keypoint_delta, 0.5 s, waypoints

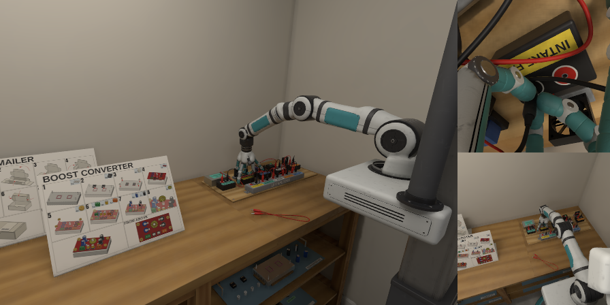R 125 520 1349, 7 99 13, -68 -5 74, 7, tips 0 -11 132, 94 -31 143, 7 8 130, -7 12 132, -102 -33 139. Base. Camera 570, 1 28 96, 100 -4 0

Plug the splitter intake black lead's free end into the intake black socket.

R500504501495500504504501494t500512491i495501502m495494494r507489491l509503505 B500500500
